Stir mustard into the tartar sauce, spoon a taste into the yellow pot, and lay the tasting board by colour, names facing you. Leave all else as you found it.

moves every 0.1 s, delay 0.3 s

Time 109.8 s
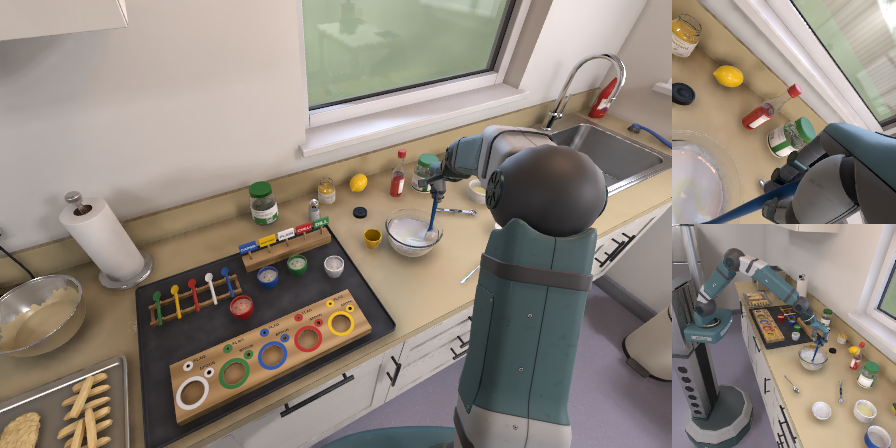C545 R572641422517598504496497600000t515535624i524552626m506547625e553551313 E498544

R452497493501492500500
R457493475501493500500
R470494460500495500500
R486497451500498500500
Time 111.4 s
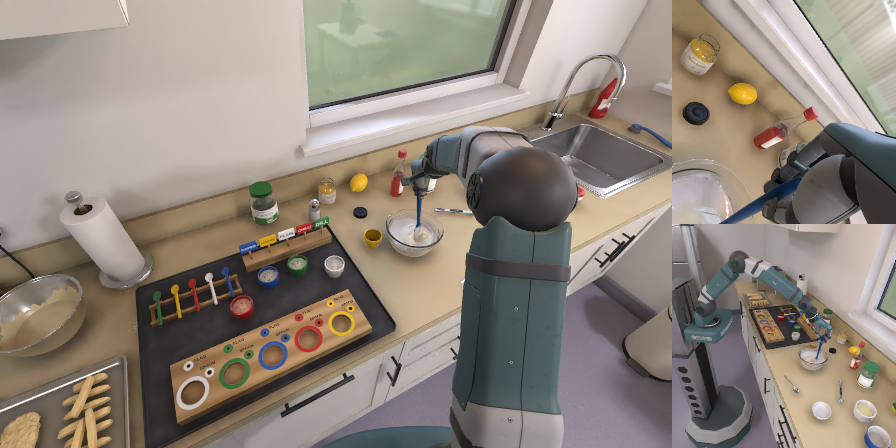C545 R563642428518598505489497599000t515535624i524552626m506546625e551555317 E498544

R487503452500499500500
R470505460499495500500
R457503478499492500500
R453501498499491500500
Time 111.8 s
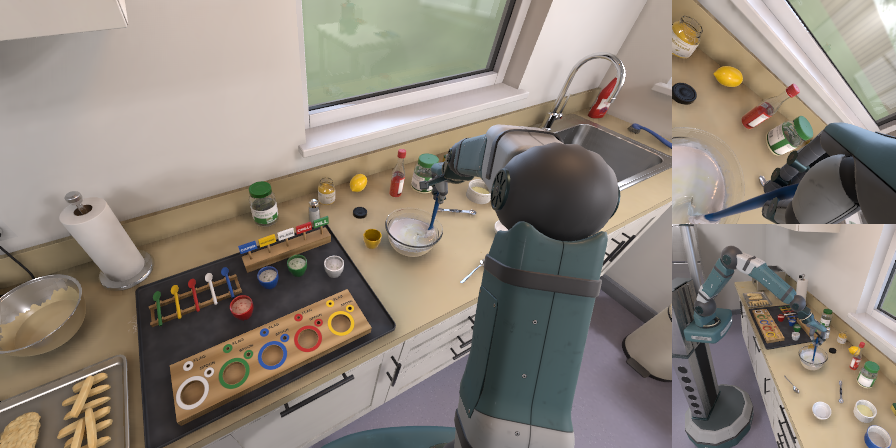C545 R572639416518598505497496600000t515535624i524552626m506547625e553548308 E498544

R467505522499493500500
R488510538
R516509536500503500500
R536503526500507500500
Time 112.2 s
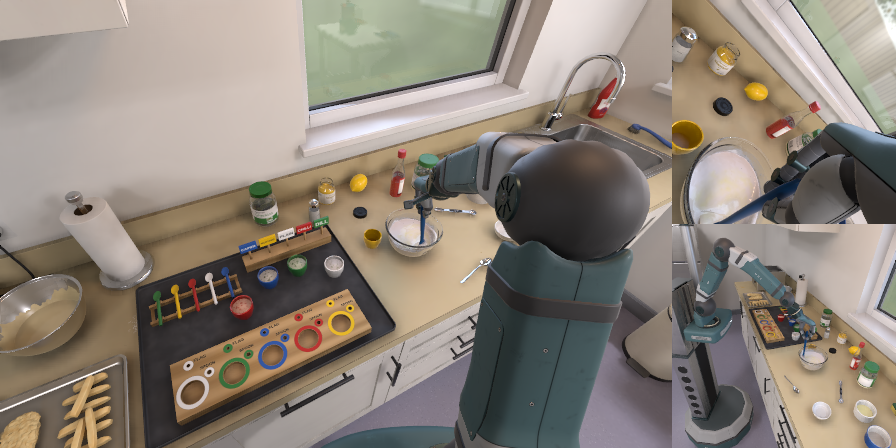C545 R557640406518598506487496599000t515535624i524552626m506547625e548543301 E498544

R536495528501506500500
R521491537
R492494536500498500500
R467497523500494500500
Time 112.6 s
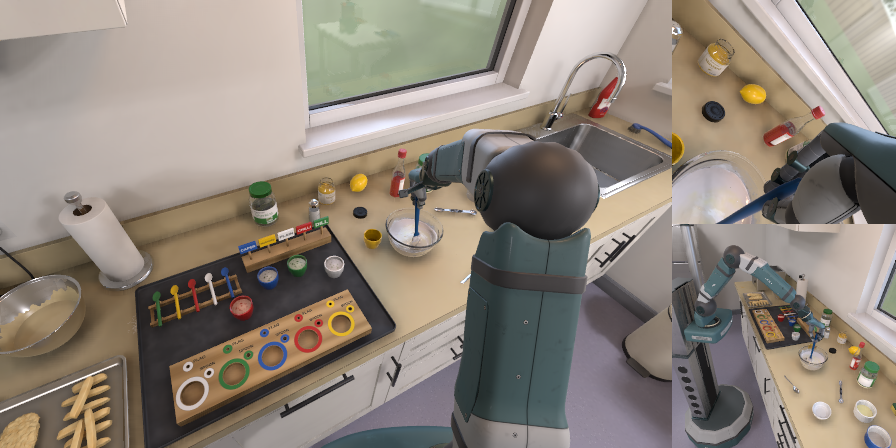C545 R561643419517598505489497599000t515535624i524552626m506547625e550549311 E498544

R454496499501492500500
R455495479501493500500t504507498i497490496
R467495462500495500500t504508498i497489495
R482496452500497500500t504510498i497488495
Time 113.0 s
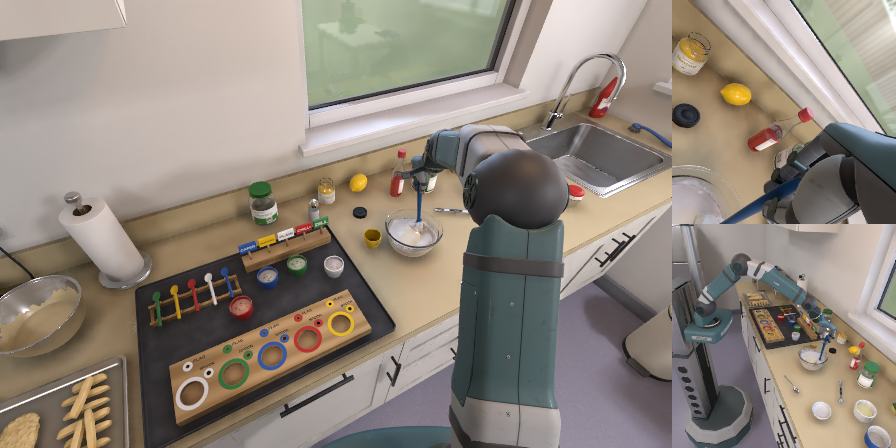C545 R559641431517598505487497599000t515535624i524552626m506547625e550556319 E498544

R502498450500501500500t504511496i496487494m500499499
R521501454500505500500t504512496i496487494
R539504468499508500500t504512496
R547506485499509500500
